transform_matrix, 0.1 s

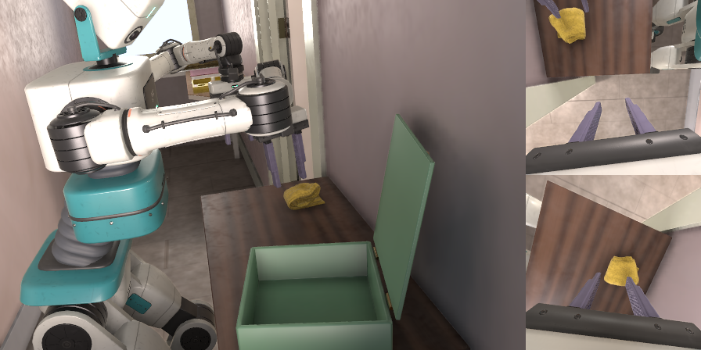R 435 60 80, 10 3 -100, 96 26 10, 59. L 333 284 131, 0 -1 -100, -99 -15 0, 56. Base. Camera 278 -1059 532, 8 93 -36, 99 -12 -10
right matrix: -0.259 0.961 0.096 0.435 0.966 0.257 0.028 0.060 0.002 0.100 -0.995 0.080; gripper: 0.059
left matrix: 0.153 -0.988 -0.002 0.333 -0.988 -0.152 -0.007 0.284 0.007 0.003 -1.000 0.131; gripper: 0.056
base: 0.000 0.000 0.000

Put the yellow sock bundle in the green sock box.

right matrix: -0.259 0.961 0.096 0.435 0.966 0.257 0.028 0.061 0.002 0.100 -0.995 0.076
left matrix: 0.151 -0.988 -0.002 0.333 -0.988 -0.151 -0.006 0.283 0.006 0.003 -1.000 0.131
